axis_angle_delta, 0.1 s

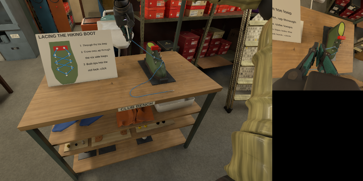R 787 -238 278, 45 -27 -85, -27 -95 16, 5. Camera 130 -31 471, 72 -28 -63, -36 -93 0

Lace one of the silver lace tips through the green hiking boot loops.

position: -1.3 1.1 5.3; rotation: -0.33 -0.34 0.88 8.0; gripper: 0.0
